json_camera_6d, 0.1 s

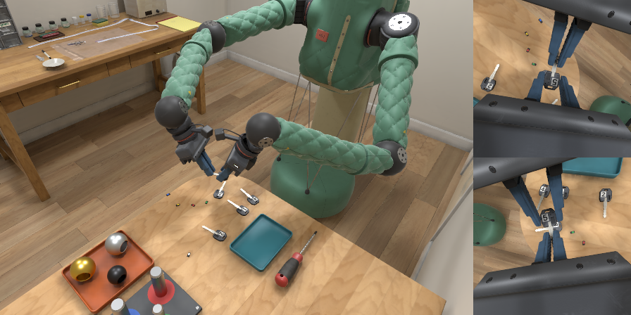R -80 38 934, 45 77 46, -29 61 -73, 6. L -40 46 924, -51 55 66, 28 -62 74, 29. Camera 726, 3 -76 -65
{"right": {"position": [-0.080, 0.038, 0.934], "rotation": [0.842, -0.200, -0.502, -0.293, 0.612, -0.735], "gripper": 0.006}, "left": {"position": [-0.040, 0.046, 0.924], "rotation": [-0.814, -0.559, -0.158, 0.281, -0.617, 0.735], "gripper": 0.029}}

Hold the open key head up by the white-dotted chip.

{"right": {"position": [-0.080, 0.038, 0.934], "rotation": [0.842, -0.200, -0.501, -0.292, 0.612, -0.735], "gripper": 0.000}, "left": {"position": [-0.040, 0.047, 0.924], "rotation": [-0.814, -0.559, -0.159, 0.280, -0.617, 0.736], "gripper": 0.021}}
